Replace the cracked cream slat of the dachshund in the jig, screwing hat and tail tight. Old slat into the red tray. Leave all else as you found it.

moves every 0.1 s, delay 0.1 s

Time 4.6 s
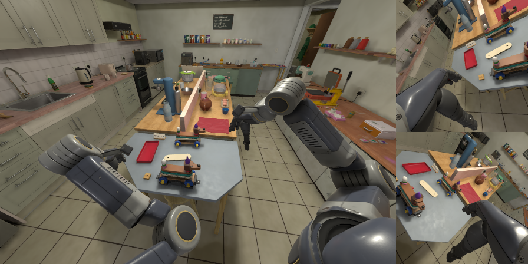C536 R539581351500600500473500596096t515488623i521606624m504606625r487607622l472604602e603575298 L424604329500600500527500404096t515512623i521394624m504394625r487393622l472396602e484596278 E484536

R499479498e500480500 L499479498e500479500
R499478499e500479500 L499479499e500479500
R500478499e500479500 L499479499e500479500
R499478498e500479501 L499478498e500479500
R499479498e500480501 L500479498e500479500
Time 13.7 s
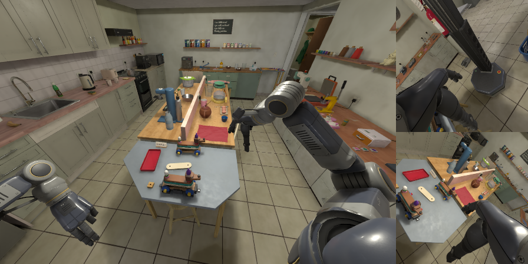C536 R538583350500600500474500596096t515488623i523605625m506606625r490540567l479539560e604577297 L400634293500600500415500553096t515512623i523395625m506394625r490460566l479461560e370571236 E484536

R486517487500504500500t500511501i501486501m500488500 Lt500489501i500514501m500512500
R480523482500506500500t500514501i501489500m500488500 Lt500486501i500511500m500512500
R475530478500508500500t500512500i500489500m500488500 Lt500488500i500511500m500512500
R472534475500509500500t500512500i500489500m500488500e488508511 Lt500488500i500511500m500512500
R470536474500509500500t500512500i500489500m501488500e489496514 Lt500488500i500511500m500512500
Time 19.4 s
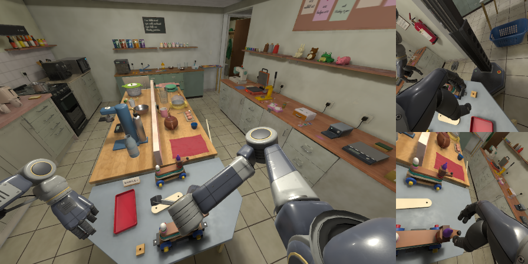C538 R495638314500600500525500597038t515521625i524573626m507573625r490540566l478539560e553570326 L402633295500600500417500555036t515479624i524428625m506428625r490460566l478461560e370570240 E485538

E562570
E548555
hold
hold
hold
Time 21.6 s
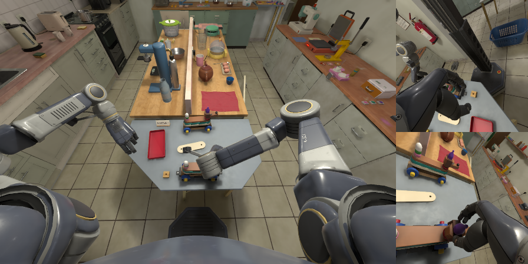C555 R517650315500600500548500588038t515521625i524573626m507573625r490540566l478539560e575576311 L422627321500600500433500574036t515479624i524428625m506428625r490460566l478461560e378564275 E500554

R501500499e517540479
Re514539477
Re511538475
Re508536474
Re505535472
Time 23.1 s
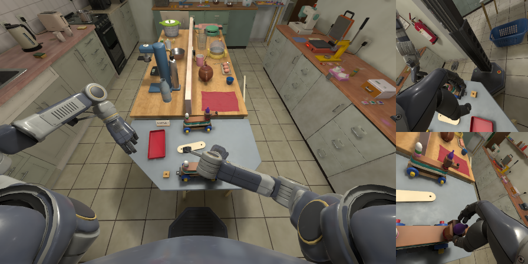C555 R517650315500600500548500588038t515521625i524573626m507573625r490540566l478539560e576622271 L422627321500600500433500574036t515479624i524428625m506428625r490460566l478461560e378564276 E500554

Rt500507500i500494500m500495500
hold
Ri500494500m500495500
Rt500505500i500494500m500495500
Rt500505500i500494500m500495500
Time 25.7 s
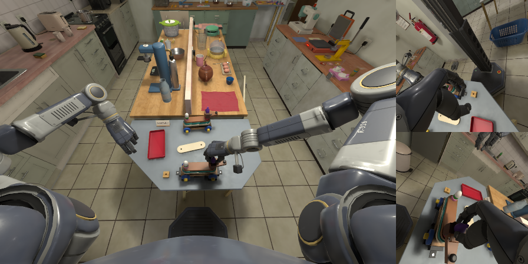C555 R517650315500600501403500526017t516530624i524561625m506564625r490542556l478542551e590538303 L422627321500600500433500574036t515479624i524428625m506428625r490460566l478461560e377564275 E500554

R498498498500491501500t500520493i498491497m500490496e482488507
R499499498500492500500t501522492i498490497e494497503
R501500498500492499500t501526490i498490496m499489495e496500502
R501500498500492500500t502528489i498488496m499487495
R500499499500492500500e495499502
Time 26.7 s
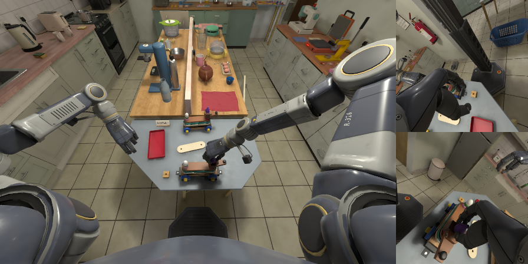C555 R517650315499600500406499466018t515529624i523561625m506564625r490543556l478542550e580538308 L422627321500600500433500574036t515479624i524428625m506428625r490460566l478461560e377564275 E500554

R499500499501445500500e490536512
R500500499501445500500e485537512
R499499499500445500500t501528489e474532513
R499499499500445499500
R499499498500445500500
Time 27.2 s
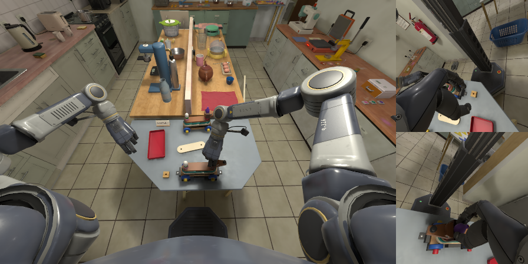C555 R517650314500600500481500402017t515530624i523561625m507564625r490543556l478542550e569553314 L422627321500600500433500574036t515479624i524428625m506428625r490460566l478461560e377564275 E500554

R498499498500445500500
R499499498500445500500e463503505
R499499498500445501500e473503502
R500499498500459501500
R499498498500481500500
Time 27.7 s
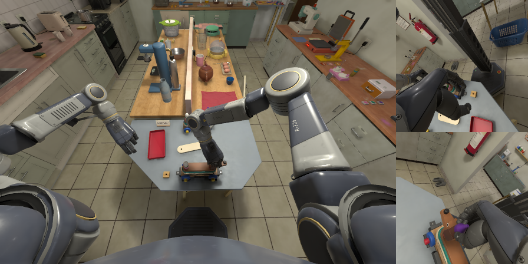C555 R518649315500600501573500432017t515530624i523561625m507564625r490543556l478542550e553552317 L422626321500600500433500574036t515479624i524428625m506428625r490460566l478461560e378563275 E500554

hold
hold
Rt501525491i499489496m499488495
Rt501515495i499493498m499493497
Rt500503500i500499500m500499500
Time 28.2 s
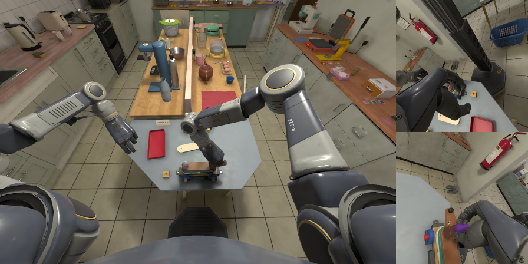C555 R517649315500600500579500438017t515530624i524561625m506564625r490543556l478542550e552552317 L422626321500600500433500574036t515479624i524428625m506428625r490460566l478461560e377563275 E500554

R501499498t500499500i499501500m501501500
R501498497t500498500i499502500m501502500
R501498496500508501500t500497499i499503499m500503499
R500498497500530501500t500494500i500507500m500506500r500499501l500499501
R500499498500547500500t500494500i500509500m500507500r500499502l501497503
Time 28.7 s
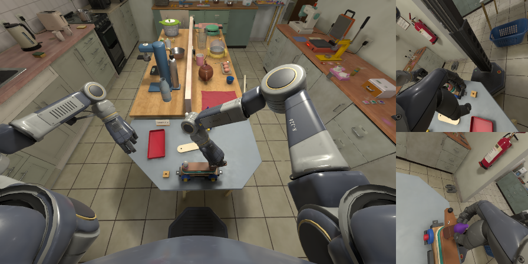C555 R517648314500600500572501430025t515527624i523565625m507568625r490543556l478542550e556552317 L422626321500600500433500574036t515479624i524428625m506428625r490460566l478461560e378563275 E500554

R502500499500553500500m500503500r500498506l500499504
R502500499500554501500i500502500r500499504l501498504
R501499499500555501500l501499505
R501499499500555500500r500498503
R501499498500554501500r500498503l500501503
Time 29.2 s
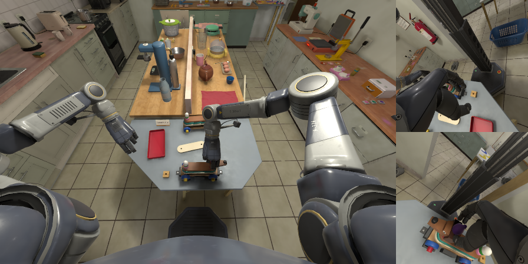C555 R517648314500600501478501403036t515521624i523572626m507572625r490541561l479539557e578555312 L422626321500600500433500574036t515479624i524428625m506428625r490460566l478461560e377563275 E500554

R501500498500554501500r500499503l500500502
R501500499500554500500t500501500r500500502e536489479
R501500499500554500500
R500499499500554501500r500501501
R500499499501553501500r500501501
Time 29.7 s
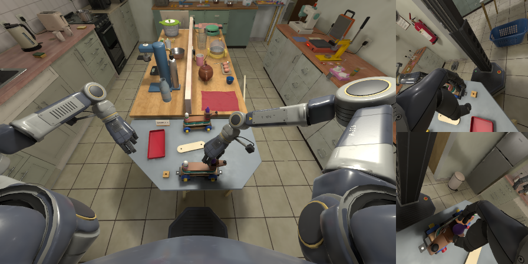C555 R517649314500600500405500469035t515522624i523572626m507572625r490539565l479539559e596548301 L422627321500600500433500574036t515479624i524428625m506428625r490460566l478461560e377564275 E500554

R500500499501552500500
R498499499500549501500e465466513
R499498501501542501500e473484511
R501499501501536500500e485501508
R502501500500535499500e496515507
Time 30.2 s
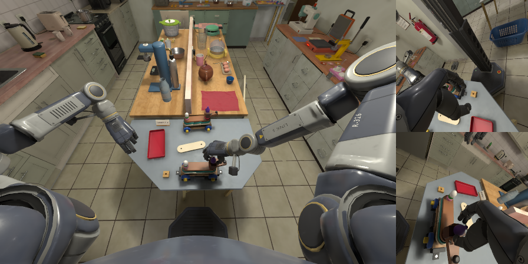C555 R517648314499600500417499555035t515522624i523572626m507572625r490540566l479539559e585535305 L422626321500600500433500574036t515479624i524428625m506428625r490460566l478461560e378563275 E500554

R502501500500541500500e504532507
R502500500500549500500
R502500500500553499500
R501500499500554499500e475552514
R500500499501555499500e470549513
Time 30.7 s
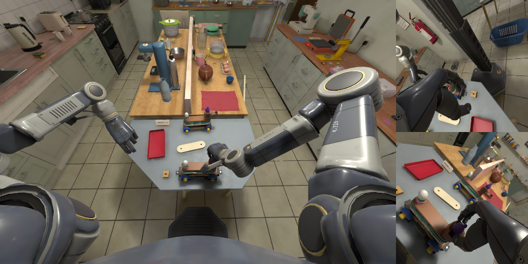C555 R517648314499600499488501599035t515522624i523572626m507572625r490540566l479539559e580557311 L422626321500600500433500574036t515479624i524428625m506428625r490460566l478461560e377563275 E500554

R500500499501553500500
R500499499501534500500
R501499499500513500500
hold
R501500500
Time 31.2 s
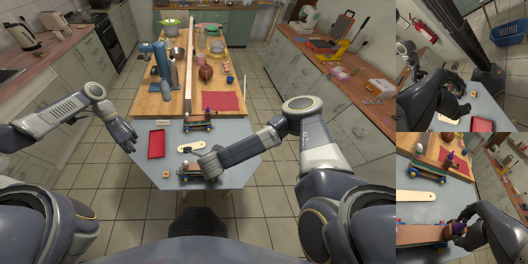C555 R518648314500600500548500588035t515522624i523572626m507572625r490540566l479539559e573570312 L422626321500600500433500574036t515479624i524428625m506428625r490460566l478461560e378563275 E500554

Rt500503500i500496500m500497500
R500501501t500505500i500494500m500495500e496496501
R500502502501499500500e498497501
R501502502t500504500i500494500m500495500
R501501500500500500500t500499500i500494500m500495500
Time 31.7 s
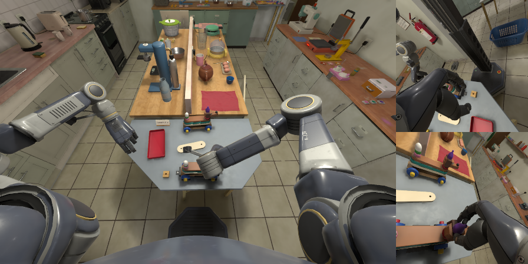C555 R517649315500600500548500588026t515526624i523566626m507567625r490540566l479539559e573570313 L422626321500600500433500574036t515479624i524428625m506428625r490460566l478461560e378563275 E500554

Ri500494500m500495500
Ri500494500m500495500
Ri500499499m500495500
Rt500503500i500497499m500499500
Rt501509498i500496498m499498498r500500499l500501499
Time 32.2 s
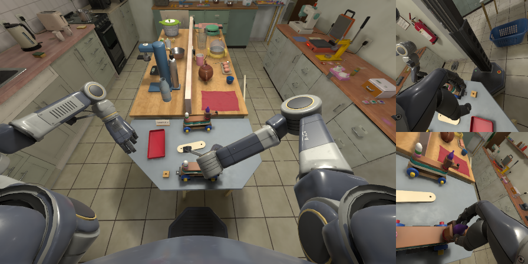C555 R517649315500600500548500588022t515524625i524561626m507561626r490540566l479539559e572570313 L422626321500600500433500574036t515479624i524428625m506428625r490460566l478461560e377563275 E500554

R501499498500498500500t501513497i499494498m499497498r500500497l501500497
R501499499500480500500t501511497e510483499
R501499500501458500500i499493498m500495498r500500497l501501497e521463497
R501499499500448500500t500511498r500500497l501500497
R501499498499446500500t501512497i499492498m500495498l500500498e544468480
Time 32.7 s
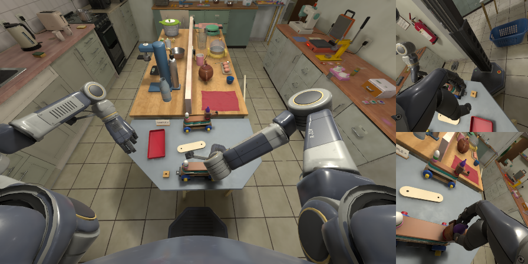C555 R517649315500600501508499600019t515526624i524560625m506561625r491540562l479539556e580557311 L422626321500600500433500574036t515479624i524428625m506428625r490460566l478461560e378563275 E500554

R501499499500445500500t501514497m500494498r499500497l500500498
R501499499501445501500i498492498l500501498
R501499499500445501500t500515496r500501497
R500499499500445500500r500501498l500501498
R501499499500446500500
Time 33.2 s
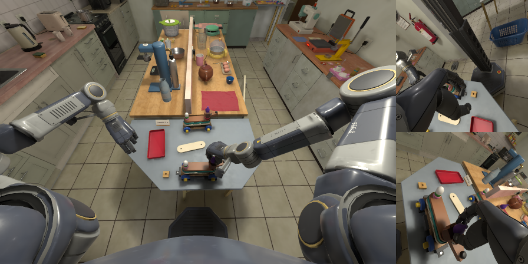C555 R517649315500600500418500558019t516527624i524560626m506561625r490540558l479540553e592540303 L422626321500600500433500574036t515479624i524428625m506428625r490460566l478461560e377563275 E500554

R501499500500446500500
R501499500500445500500r500501499l500501499e486501509
R500499500500445500500e489515511
R500499499500446500500e490526512
R500499499500446500500r499501499e488533513
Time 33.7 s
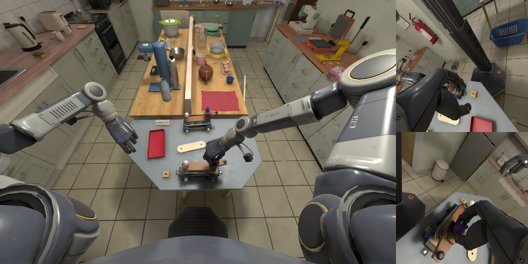C555 R517649314500600501409500459019t515527624i524560626m506561625r490542556l478541551e586543307 L422626321500600500433500574036t515479624i524428625m506428625r490460566l478461560e377563275 E500554

R501499500500446499500
R501499500500446499500
R500499499500446499500e456512517
R500499499499446499500t501512497r500501500e460516513
R500499499500446500500t501514496
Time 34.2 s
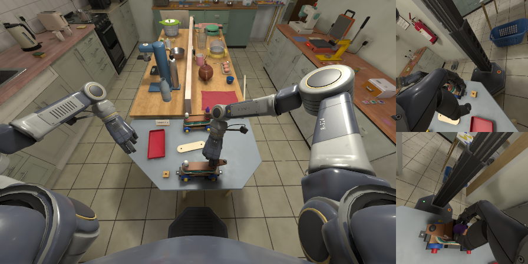C555 R518649314500600501488501401019t515527624i524560626m506561625r490542556l478542551e569552315 L422626321500600500433500574036t515479624i524428625m506428625r490460566l478461560e378563275 E500554

R500499498500446500500
R499499498500446500500i498491497
R499499499500448500500
R499499498500466500500
R500499498501487500500
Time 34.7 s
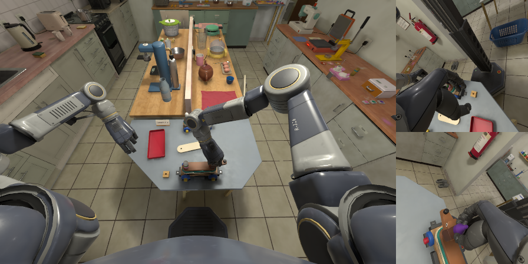C555 R518649315500600500576500435019t515527624i523560626m506561625r490543556l478542551e551551317 L422626321500600500433500574036t515479624i524428625m506428625r490460566l478461560e378563275 E500554

hold
hold
Rt500509498i499493498m500496498
Rt500504499i500497499m500498499e505505500
R500498498t500499500i500501500m500501500
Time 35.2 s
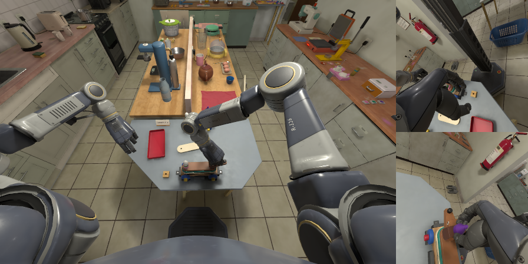C555 R518649315500600501579500439019t515527624i524560626m506562625r490543556l478542551e552551317 L422626321500600500433500574036t515479624i524428625m506428625r490460566l478461560e377563275 E500554

R500496498500504500500t500498500i500502500m500502500e508506500
R500497499500523500500t500497500i499503500m500503500e517509500
R501499499500544501500t500496500i499503500m500503500
R501500499500553501500t500495500i500510499m500507499r500498503l500499503
R501500498500554501500t500498500i500510498m500507499r500497504
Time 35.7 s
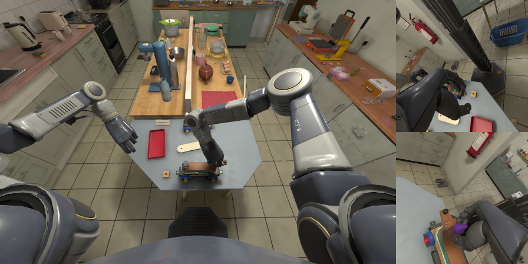C555 R518648315500600501545501411028t515523624i523565626m507567626r490543556l478542551e563555316 L422626321500600500433500574036t515479624i524428625m506428625r490460566l478461560e378563275 E500554

R501499498500554501500i500507499r500498506l501498506
R501499498500554501500t500501500i500501500m500501500
R500500499500554500500l500500503
R501500499500554500500i500498500r500500502l500500502
R501499499500554501500r500500502l500500502
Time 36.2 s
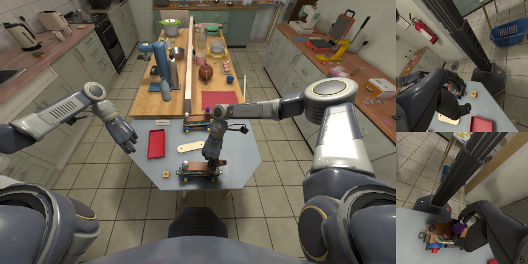C555 R517648315501600500446501416036t515522624i524573625m507572625r490540563l478540557e587555308 L422626321500600500433500574036t515479624i524428625m506428625r490460566l478461560e377563275 E500554

R501499499500554501500r500500502
R501500499500554500500r500500502
R501500499501554500500l501500501
R499499498501552501500
R498499498500549501500
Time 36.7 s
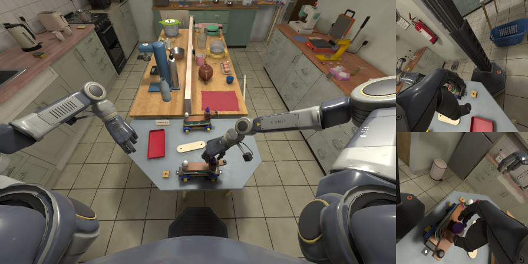C555 R517648315501600500400501503035t515522624i523572625m507572625r490540566l479539559e594541301 L422626321500600500433500574036t515479624i524428625m506428625r490460566l478461560e377563275 E500554

R499499500501540501500e465472514
R500499502502530500500e482493508
R503500500501524499500e493503505
R503500499500522500500e497507504
R501500499500523501500e501514504
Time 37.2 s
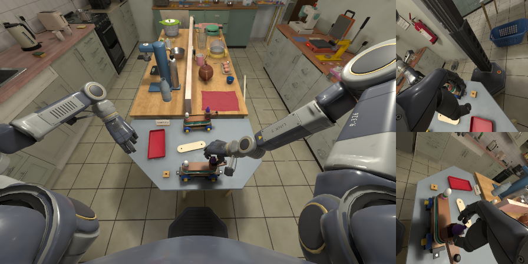C555 R517648315500600500422500562035t515522624i523572625m507572625r490540566l479539560e585535305 L422626321500600500433500574036t515479624i524428625m506428625r490460566l478461560e378563275 E500554

R499500500500534501500e506531505
R500499500500547500500
R502500499500553499500
R501500499500554499500e474548516
R500500499500555500500
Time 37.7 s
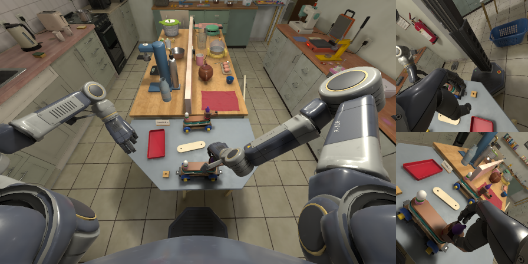C555 R517648315500600500489500599035t515522624i523572625m507572625r490540566l479539560e581557311 L422626321500600500433500574036t515479624i524428625m506428625r490460566l478461560e377563275 E500554

R500500499501552500500e469544508
R501500498501534499500
hold
hold
hold
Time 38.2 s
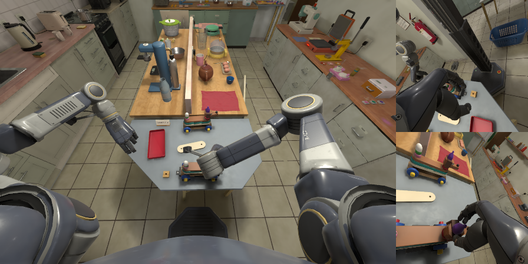C555 R518648315501600500548500588035t515522624i523572625m507572625r490540566l479539560e573569313 L422626321500600500433500574036t515479624i524428625m506428625r490460566l478461560e378563275 E500554

R501500500500500501500
hold
R500500500t500504500i500496500m500496500
R500501499
R500502499t500504500i500496500m500496500
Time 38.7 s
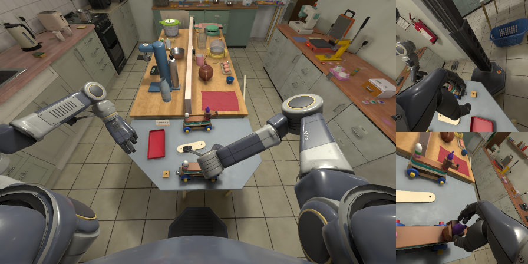C555 R517648315500600500548500588031t515524624i523570625m507570625r490540566l479539560e573569313 L422626321500600500433500574036t515479624i524428625m506428625r490460566l478461560e378563275 E500554

Rt500504500i500496500m500496500
Ri500496500m500496500
Rt500499500i500496500m500496500
Ri500496500m500496500
Ri500496500m500495500
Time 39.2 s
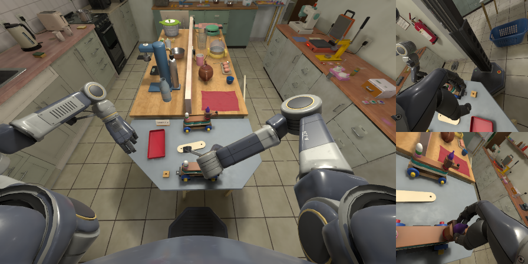C555 R517649315500600500548500588023t515526624i523564625m507564625r490540566l479539560e573570313 L422626321500600500433500574036t515479624i524428625m506428625r490460566l478461560e378563275 E500554

Ri500495500m500501500
Rt500501500i500499500m500499500
R500500498500490500500t500507499i500499499m500497499l500500499
R500500499500469500500t501512497i499497498m499494498r500500497l500500497e517475498
R500499499500452500500t500509498m499496498e526460494
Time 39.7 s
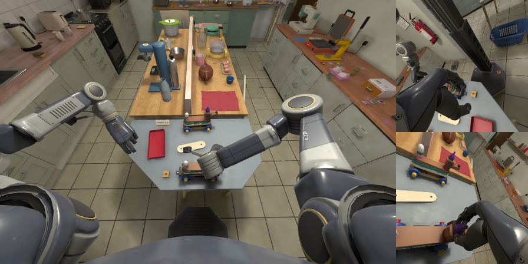C555 R517649315500600500536500593021t515526624i524562625m507562625r490540566l479539559e576565312 L422626321500600500433500574036t515479624i524428625m506428625r490460566l478461560e378563275 E500554

R501499499500446500500t500509498i499495499m500495498r500500497e538460486
R501499499500445501500t500510498r500500497l501501498e544468477
R501499499501445501500t500512497i499494498m500494498l501501498
R501499499501445501500t500513497i499494498r500500497l501501498
R501499499500446500500r500501497l500500498
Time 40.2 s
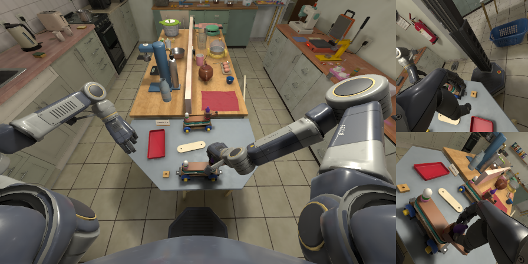C555 R516649315500600500440499580019t516527624i523561625m506562625r490540561l479540555e592545303 L422626321500600500433500574036t515479624i524428625m506428625r490460566l478461560e377563275 E500554

R501499499500446500500l500500498
R501499500500445500500m500493497r500501497l500500498
R501499500500445500500e487496507
R500499500500446500500r500501498l500501498
R500499499500446501500e488520512
